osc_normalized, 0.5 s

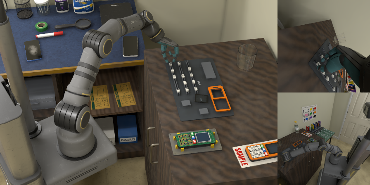R 579 150 32, -14 -31 -94, 91 -41 0, 7, tips 12 25 105, 13 54 105, 5 36 62. Base. Camera -300 -1044 1305, 37 61 -70, 85 -53 -1

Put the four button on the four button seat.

[-0.007, -0.023, -0.058, 0.000, 0.000, 0.023, 0.82, 0.000, 0.000, 0.000, 0.000, 0.000, 0.000, 0.000, 0.000, 0.000, 0.000, 0.000, 0.000]
